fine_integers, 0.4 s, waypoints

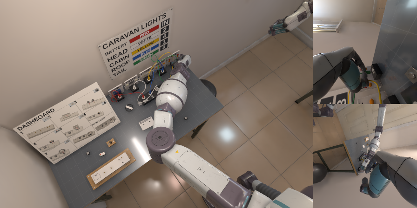R 710 -477 1121, 62 17 -77, -26 97 1, 8, tips 24 38 133, 26 79 135, 9 55 93. L 955 -62 860, 82 4 -58, -5 100 0, 0, tips 24 -43 134, 27 -68 137, 9 -56 78. Base. Camera 366 461 1911, 34 -22 -92, -53 -85 0
71005,-47738,112098,-3207,24264,1244,822,2437,3805,13317,2610,7880,13511,868,5452,9310,95498,-6242,85995,-615,21853,251,0,2413,-4306,13371,2715,-6793,13682,910,-5560,7850,0,0,0

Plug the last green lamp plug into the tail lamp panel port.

71001,-47764,112056,-3205,24267,1247,815,2441,3808,13317,2599,7933,13515,867,5457,9324,95450,-6358,85065,-609,21836,242,19,2524,-5396,12860,2919,-5686,12979,908,-5550,7847,0,-3,-2
